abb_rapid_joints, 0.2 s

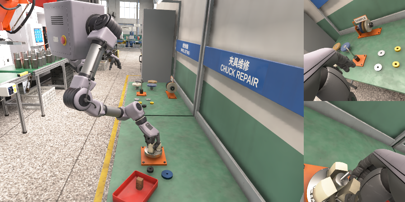R joints -40 7 106 -34 -62 95, 178 -401 95, 1 1 -100, 28 -96 -1, 23, tips 15 29 124, 22 67 125, 5 66 125, -12 42 56, -28 39 51. L joints 26 26 93 25 -81 1, 592 425 351, 0 0 -100, -100 0 0, 96, tips 15 12 123, 26 -105 124, 5 -106 125, -16 -106 122, -40 -102 103. Torso joints 686. Base. Camera -538 -997 685, 72 61 -34, 66 -75 4
T_ROB_R: MoveAbsJ [-40.0,7.4,106.1,-34.4,-62.0,94.5], vmax, fine, tool0;
T_ROB_R: g_MoveTo 22.8;
T_ROB_R: Set_thumb [14.7,28.7,123.8];
T_ROB_R: Set_index [22.2,66.6,125.1];
T_ROB_R: Set_middle [5.0,66.4,124.8];
T_ROB_R: Set_ring [-11.7,42.0,56.3];
T_ROB_R: Set_little [-27.6,39.4,50.9];
T_ROB_L: MoveAbsJ [25.7,25.5,93.1,25.2,-81.4,1.4], vmax, fine, tool0;
T_ROB_L: g_MoveTo 96.0;
T_ROB_L: Set_thumb [15.0,12.0,123.1];
T_ROB_L: Set_index [25.9,-105.4,124.4];
T_ROB_L: Set_middle [5.0,-106.2,125.3];
T_ROB_L: Set_ring [-16.1,-106.3,121.7];
T_ROB_L: Set_little [-39.7,-102.0,103.2];
Set_torso [685.8];
Set_base [0.0,0.0,0.0];

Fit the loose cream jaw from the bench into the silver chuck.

T_ROB_R: MoveAbsJ [-39.5,7.2,104.4,-34.8,-61.0,95.2], vmax, fine, tool0;
T_ROB_R: g_MoveTo 8.2;
T_ROB_R: Set_thumb [16.8,46.9,118.5];
T_ROB_R: Set_index [21.2,57.4,122.8];
T_ROB_R: Set_middle [5.0,57.0,121.5];
T_ROB_R: Set_ring [-11.5,41.3,56.8];
T_ROB_R: Set_little [-27.3,39.5,50.8];
Set_base [0.0,0.1,0.0];
